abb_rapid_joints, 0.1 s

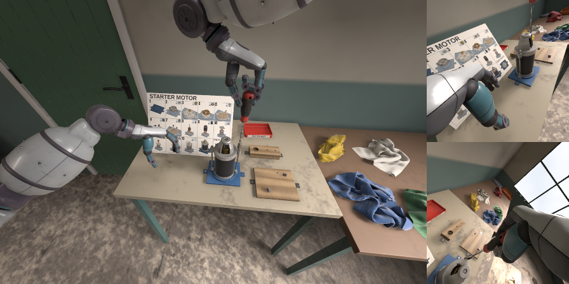R joints 152 11 -123 93 115 -111 146, 652 -50 373, -19 -12 -97, 8 -99 11, 10, tips 15 38 152, 25 81 154, 9 55 79. L joints 49 56 -22 115 80 -70 5, 617 245 126, -18 -25 -95, -81 58 0, 84, tips 22 -6 153, 33 -110 155, 9 -110 154. Torso joints 466. Base. Camera 204 9 611, 73 7 -68, 9 -100 0
T_ROB_R: MoveAbsJ [151.7,11.1,-122.8,93.2,115.0,-111.1,146.1], vmax, fine, tool0;
T_ROB_R: g_MoveTo 10.2;
T_ROB_R: Set_thumb [15.1,37.7,151.5];
T_ROB_R: Set_index [25.3,81.4,154.4];
T_ROB_R: Set_middle [8.9,55.3,78.5];
T_ROB_L: MoveAbsJ [48.8,56.0,-22.0,115.5,79.6,-70.5,5.2], vmax, fine, tool0;
T_ROB_L: g_MoveTo 84.0;
T_ROB_L: Set_thumb [21.6,-5.9,153.3];
T_ROB_L: Set_index [33.5,-110.2,154.7];
T_ROB_L: Set_middle [8.8,-110.4,154.3];
Set_torso [466.1];
Set_base [0.0,0.0,0.0];

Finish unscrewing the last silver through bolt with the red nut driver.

T_ROB_R: MoveAbsJ [154.1,15.8,-120.2,106.4,97.2,-101.8,127.3], vmax, fine, tool0;
T_ROB_R: g_MoveTo 0.3;
T_ROB_R: Set_thumb [25.7,77.3,134.8];
T_ROB_R: Set_index [31.1,40.0,135.1];
T_ROB_R: Set_middle [8.8,55.3,79.0];
T_ROB_L: MoveAbsJ [48.9,55.8,-22.1,115.4,79.4,-70.6,5.3], vmax, fine, tool0;
T_ROB_L: g_MoveTo 84.5;
T_ROB_L: Set_thumb [21.7,-5.5,153.3];
T_ROB_L: Set_index [33.7,-110.0,154.6];
T_ROB_L: Set_middle [8.8,-110.7,154.4];
Set_base [0.2,0.0,0.0];
